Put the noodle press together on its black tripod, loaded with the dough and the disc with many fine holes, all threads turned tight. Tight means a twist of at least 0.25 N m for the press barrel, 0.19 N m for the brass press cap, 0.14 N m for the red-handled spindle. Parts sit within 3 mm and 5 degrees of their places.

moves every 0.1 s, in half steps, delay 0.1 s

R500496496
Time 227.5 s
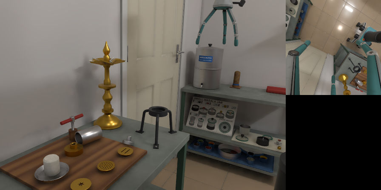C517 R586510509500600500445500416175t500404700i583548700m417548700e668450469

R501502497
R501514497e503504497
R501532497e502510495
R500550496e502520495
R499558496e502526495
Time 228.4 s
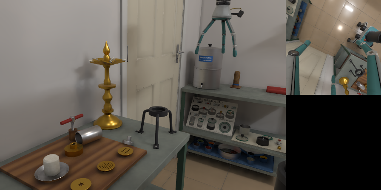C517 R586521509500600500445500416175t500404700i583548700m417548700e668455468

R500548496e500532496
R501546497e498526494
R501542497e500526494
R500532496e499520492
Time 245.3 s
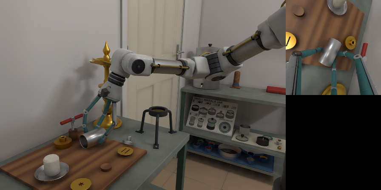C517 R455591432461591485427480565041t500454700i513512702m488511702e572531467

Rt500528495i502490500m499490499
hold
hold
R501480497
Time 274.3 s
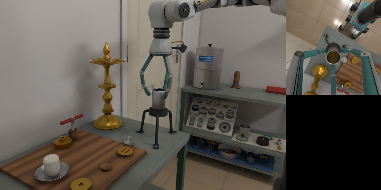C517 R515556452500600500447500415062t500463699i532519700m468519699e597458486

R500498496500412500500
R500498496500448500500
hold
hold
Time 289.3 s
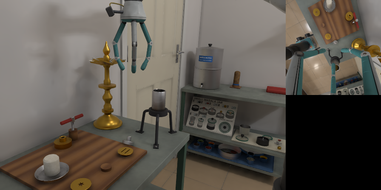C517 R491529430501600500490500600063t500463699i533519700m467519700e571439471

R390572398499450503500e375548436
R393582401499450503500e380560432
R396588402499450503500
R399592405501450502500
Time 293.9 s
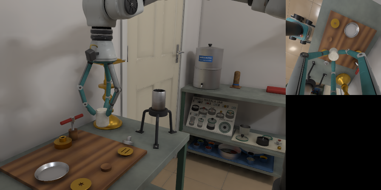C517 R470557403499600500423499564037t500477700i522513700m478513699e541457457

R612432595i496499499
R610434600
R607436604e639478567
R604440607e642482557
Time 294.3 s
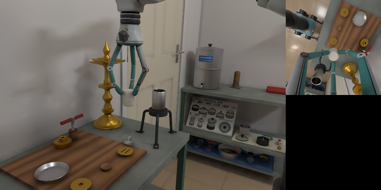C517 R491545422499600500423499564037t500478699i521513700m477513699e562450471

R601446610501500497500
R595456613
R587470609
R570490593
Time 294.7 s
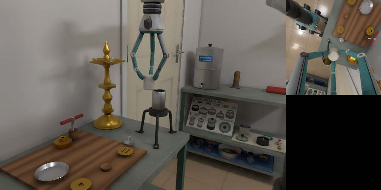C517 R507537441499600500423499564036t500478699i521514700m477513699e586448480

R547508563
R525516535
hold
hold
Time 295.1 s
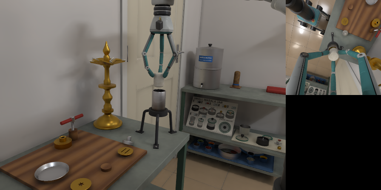C517 R515538452500600500423500564036t500478699i521514700m477513699e599452485

R501498497502500499500i497497499m504498499
hold
hold
R499508498e503502501
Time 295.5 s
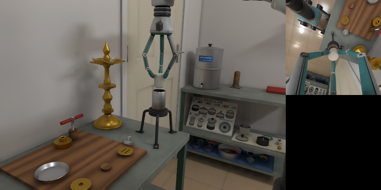C517 R515538452500600500423500564036t500478699i522513700m478513699e600453485

R499520498e501506502
R501534497
R501540497
R501544497
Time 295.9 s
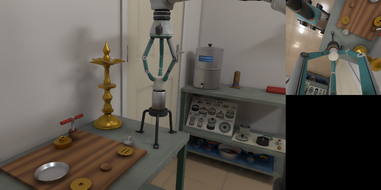C517 R515542452500600500423500564036t500478699i522513700m478513699e599453485

R501544497
R501536497
R501526497
R501514497
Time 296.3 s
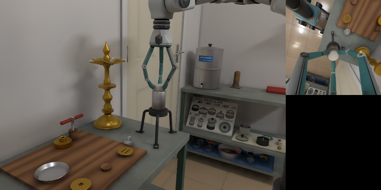C517 R515549452500600500423500563036t500478699i522513700m478513699e598457486

hold
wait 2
Rt500501500i497499499m503499499
Ri499500500m501500500
Rt500499500i501500500m499500500
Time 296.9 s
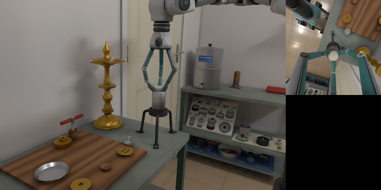C517 R515551452500600500423500564036t500478699i522513699m478513699e598458486

Rt500498500i501500500m499501500
Rt500497500i502501500m498501500
Rt500496500i502501500m498501500
Rt500491500i505503500m495503500
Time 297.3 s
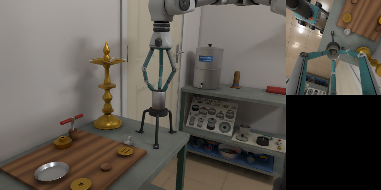C517 R515551452500600500423500564039t500477699i523514700m476514699e598458486

Rt500490500i504502500m497502500
Rt500494500m498501500
Rt500499500
hold
Rt500501500
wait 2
R499484498t500505500i495497500m505497500
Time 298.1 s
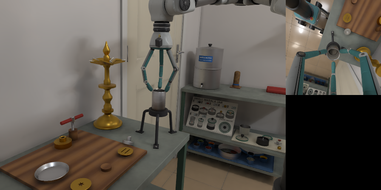C517 R515551452500600500423500564051t500468699i527516700m473516699e598458486

R499466496t500510500m509495500
R493434494496500501500m504497500e513476495
R487410488491500504500t500504500i495497500m504497500e516466491
R471412482489500504500t500501500i496498499m503498499
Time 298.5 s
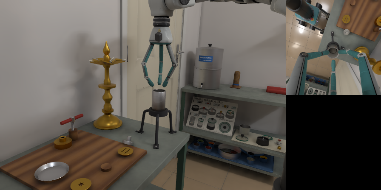C517 R515544452500600499423500564036t500478699i523513700m479512699e598456485

R458438472488500503500t500502500i496497499m505497499
R443484465486500503500t500500501i499499500m501500500
R434530460484500504500t500502500i497498500m502499500
R432572459483500507500t500500501i500500501m499501501
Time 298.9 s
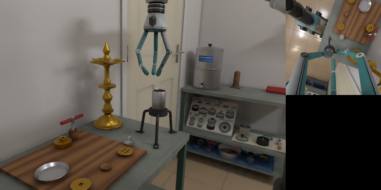C517 R507536447498600492423503563030t500478700i519511699m483510699e596451484

R432604461481500507500t500501500e443552504
R438624465480500508500t500499500
R447634470480500508500
R457642474480500510500
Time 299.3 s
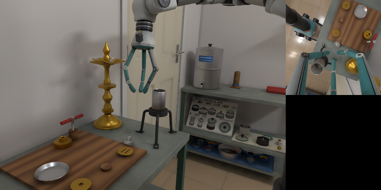C517 R496553441495598481423508563029t500479700i518510700m482511700e585458484

R468644479480500510500e474586506
R479638485482500509500
R485622489488500507500
R493598492493500505500
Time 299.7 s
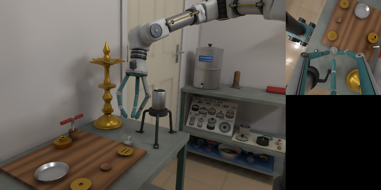C517 R490576437490595471422511562030t500478700i518510700m482511700e579472484

R498566494
R501536497
hold
hold
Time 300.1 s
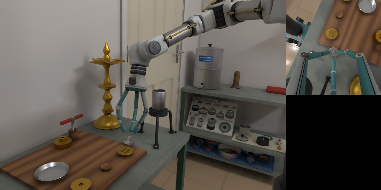C517 R490587436489594468422512561030t500478700i518510700m482511700e577480484

hold
hold
R497512493499500498500
R495526487
R494532485
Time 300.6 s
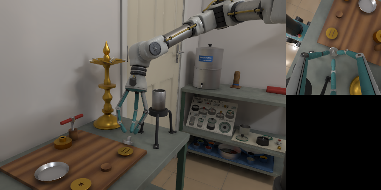C517 R489588436489594469422511561030t500478700i518510700m482511700e577481484

R497526486
R499514492
hold
R501500497500502500500
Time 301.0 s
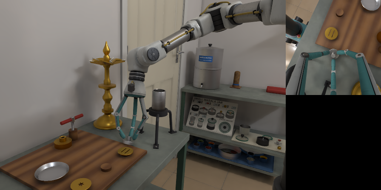C517 R489593434490594468422512561030t500478700i518510700m482511700e575484483

hold
R501498497
hold
Rt500505500i495497500m504497500
hold
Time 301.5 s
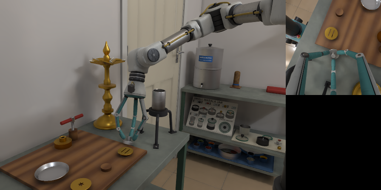C517 R489593434490594468422512562030t500478700i518510700m482511700e575484483

Rt500505500i495497500m504497500
Rt500505500i495497500m505497500
Rt500505500i495497500
Rt500505500i495497500m505498500
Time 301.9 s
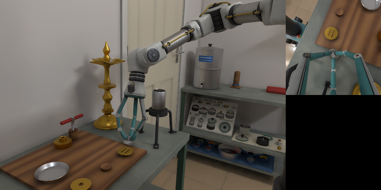C517 R489593434490594468422512562017t500484700i513507700m487507700e575484483

Rt500501500i499500500m501500500
Rt500504498i493496497m506497497
Rt500508497i488493495m511493495
Rt500509497i488493495m512493495
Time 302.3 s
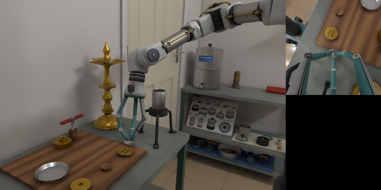C517 R489593435490594468422512562012t500487699i510506700m489506700e575484483

R499490498m511494496
R501474497
R501442497503500501500
R503406497508500499500
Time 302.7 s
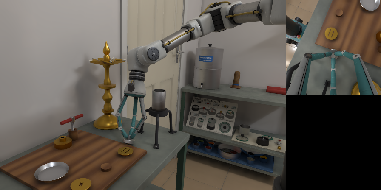C517 R489591435490594468422512562011t500488699i510505700m489506699e575483483

R508372499514500497500e514428503
R513354501517500493500e515410500
R522344506520500492500
R530344511522498491500
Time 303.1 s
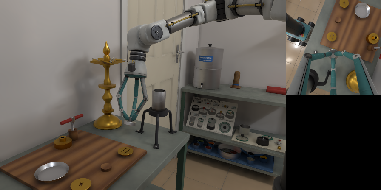C517 R490571436491596475423509563011t500488699i510505700m489506699e578473484

R544348519524498490500
R559356528524500490500e548418496
R574372539523500493500e564428498
R591398549522500491500
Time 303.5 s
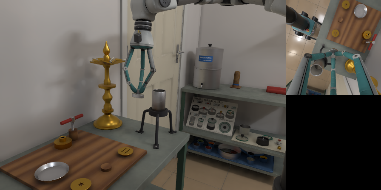C517 R498547440495599488423504563011t500488699i510505700m489506699e583459483

R594438551519500493500
R584482548515500494500
R562516535
R539534521505500496500
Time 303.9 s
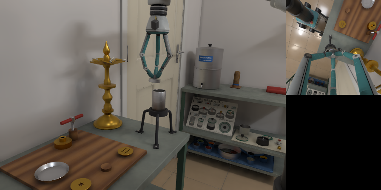C517 R511538449498600498423500564011t500488699i510505700m489506699e596452484

R518532508
hold
R501508497502500499500
hold
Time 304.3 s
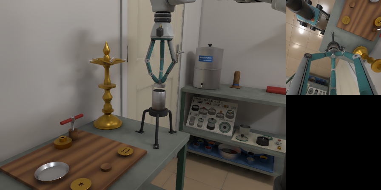C517 R516543452500600499423500564011t500488699i510505700m489506699e600455486

hold
hold
R499502498501500497500
R497506497500500494500
R495514498501500491500
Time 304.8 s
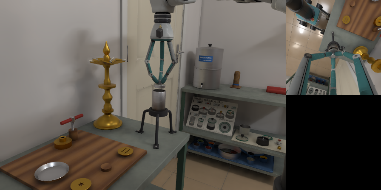C517 R516543452501600500423500564011t500488699i510505700m489506699e599455486

R494522496500500489500
R497530497e478506498
R499532496i488495495
R501528497
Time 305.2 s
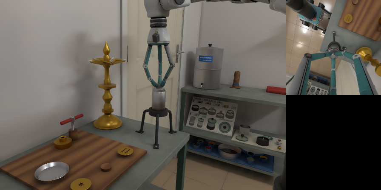C517 R515548452506600500423505564011t500488699i510505700m489506699e595456485

R501522497
hold
hold
R501500497
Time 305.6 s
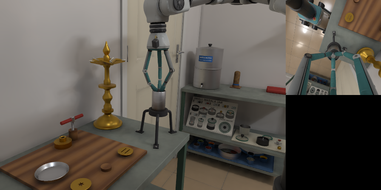C517 R515551452506600500423505564011t500488699i509506700m489506699e593457485

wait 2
Rt500504499i494497498m506497498
Rt500501500i500500501m500500501
Rt500499500i501500500m499500500
Rt500498500i501501500m499501500
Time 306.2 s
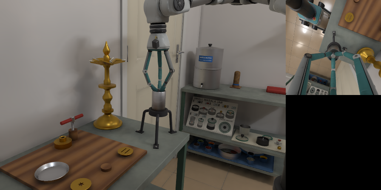C517 R515552452506600500423505564012t500488699i510506700m488507700e594457485

Rt500497500i502501499m499501499
Rm498501500
Ri502501500m499501500
hold
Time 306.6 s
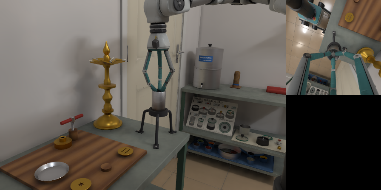C517 R515552452506600500423505564017t500485700i512507699m486508700e594457485

R500490496
R500478496
R500472496i502501500
hold
Rt500499500
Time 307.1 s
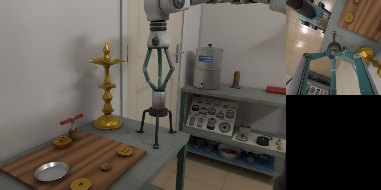C517 R515550452506600500423504564018t500485700i513508700m486508700e594456485

hold
hold
hold
R487488490t500495500i504502500m495503500
R468478480500496500500t500489500i509505500m490506500
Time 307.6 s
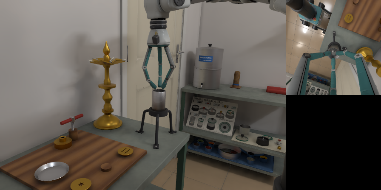C517 R515548452506600500423505564020t500483700i514509700m486508700e594456485

R432472461500488500500t500485500i514507500m486508500
R400474444501476502500t500483500i515508500m485509500e396478467
R372484429499464503500t500483500i516509500m485509500e370488456
R356494422499456503500e362496446
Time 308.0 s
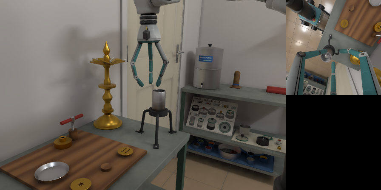C517 R506545447506600500419505559051t500468700i527516700m472516700e584453482

R349504421497452503500e361512440
R347510426498450505500e365524434
R345516431498448505500e371534427
R343522438498448505500e371542416
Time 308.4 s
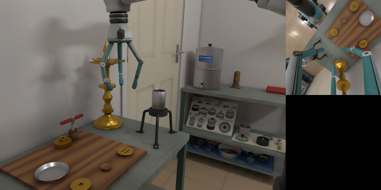C517 R479545434504600500406504533075t500456700i538522700m463522700e560454472

R343532447499446507500e375554410
R346544454500448506500e383562403
R350560466500452506500e390572393
R361578476500458506500
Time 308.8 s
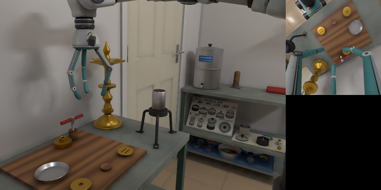C517 R453551425502600500400502503075t500456700i538522700m463522700e539461457

R385604493500472504500
R413622505
R448624510
R471614509e474580441
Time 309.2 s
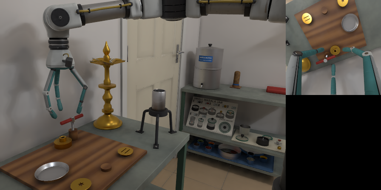C517 R434568424502600499401501488075t500456700i538522700m463522700e524477439

R490590506
R497566503
R500540500
hold
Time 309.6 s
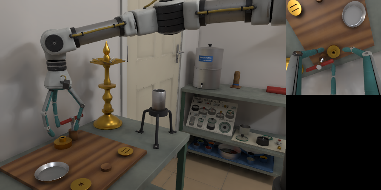C517 R431583425501600500401501488075t500456700i538522700m463522700e521488432

hold
hold
hold
R504512499e498516501
R503526497
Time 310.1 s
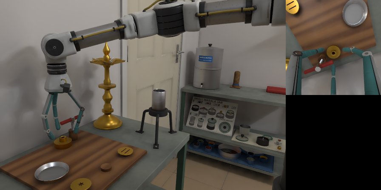C517 R431585425500600500401500488075t500456700i538522700m463522700e521489431

R503542497
R501546497503500501500
R500540496
R501530497
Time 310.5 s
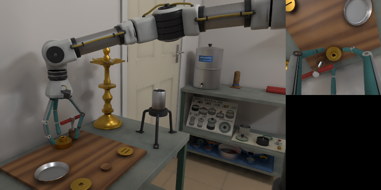C517 R431591425500600500401500488075t500456700i538522700m463522700e520493430

hold
R502506499
hold
hold
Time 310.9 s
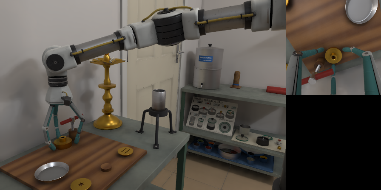C517 R431595425500600501401500488075t500456700i538522700m463522700e520496429

R503498497
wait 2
Rt500505500i495497500m504497500
hold
Rt500505500m504497500
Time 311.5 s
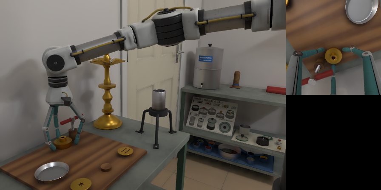C517 R431595425500600501401500488070t500459700i536521700m464521700e520496429

Rt500505500i495497500m505497500
Rt500505500i495497500m505497500
Rt500505500i495497500m505497500
Rt500505500i499500500m505497500
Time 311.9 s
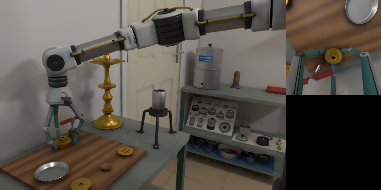C517 R431595425500600501401500488057t500465700i531518700m470517700e520496429

Rt500503499i495497499m504498499
Rt500509498i487493497m512493497
Rt500516496i479488494m520488494
R501490493t500517495i477487493m522487493
R500476485t500517496
R498466468
R497460450t500515497
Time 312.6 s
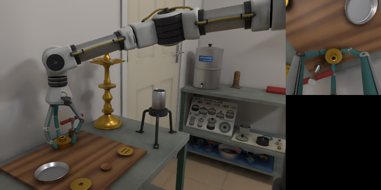C517 R431594424500600501401500488054t500468699i529517699m471517700e520496429

R505456431500498500500
R519448423e501458513
R542434427500482500500e515440542
R567414443500454500500e530424570
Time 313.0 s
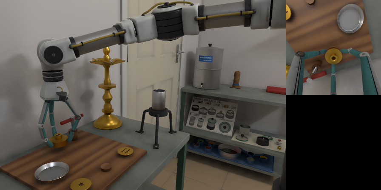C517 R431589417500600501401500487054t500468699i529517699m471517700e520491430

R588402462497420499500e544422588
R598398486499394498500e555424592
R602404506499380498500e563436593
R602408523499372498500e568444589
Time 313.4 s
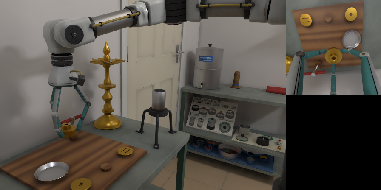C517 R443573408499600501412500453054t500468699i529517699m471517699e526478443

R601414537499370498500e576452588
R599418546499368498500e581458584
R598424555501368497500e587468581
R598428562501368497500
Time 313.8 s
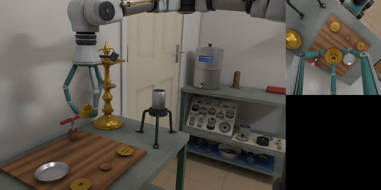C517 R460559413499600500466500406054t500468699i529517699m471517699e539469458

R596432567501368497500
R597436569499368498500
R598440571501370497500e603480562
R598444572501370497500e608484558
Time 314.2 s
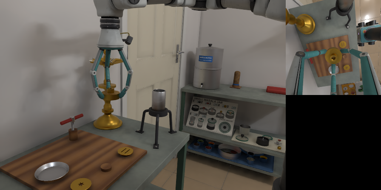C517 R476548424499600500539500408054t500468699i529517699m471517699e555465471

R600448572501368497500e610490553
R603456573499368498500e615502550
R605464572500368500500e620510546
R609476572500368500500e627516542
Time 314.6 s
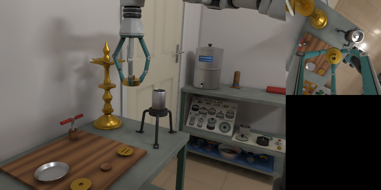C517 R492540437500600500591500459054t500468699i529517699m471517699e573463481

R608498564502380499500e622526535
R600526556502404499500e614532527
R579544539501434497500
R550550523
